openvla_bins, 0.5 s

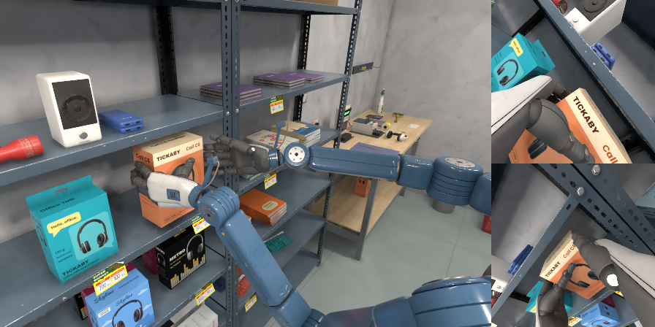R -115 1 925, -85 30 -43, -50 -23 84, 41, tips 79 147 105, 38 203 138, 6 217 145, -25 204 140, -57 175 121. L -254 2 941, -27 -42 87, 96 -11 25, 136, tips 21 16 175, 30 -150 177, 6 -151 178, -18 -150 173, -39 -145 147. Camera 1776, 1 -91 -42

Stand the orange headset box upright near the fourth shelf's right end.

119 147 110 129 118 128 49 128 128 128 128 128 128 128 128 128 128 129 128 128 128 128 108 143 113 128 139 134 241 128 128 128 128 129 128 128 129 127 128 128 128 128 128 128
